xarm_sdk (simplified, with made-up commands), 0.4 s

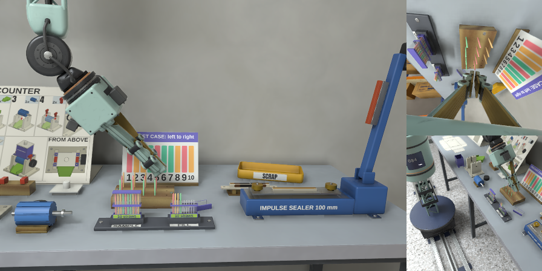R 666 481 97, 65 14 -75, 1 98 20, 4. Camera 698 -339 332, 10 98 -19, 100 -9 3
arm.set_servo_cartesian([665.8, 481.1, 96.8, 165.1, 39.2, 169.8])
arm.set_gripper_position(19)

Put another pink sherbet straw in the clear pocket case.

arm.set_servo_cartesian([666.3, 483.2, 86.7, 165.1, 39.0, 169.9])
arm.set_gripper_position(34)
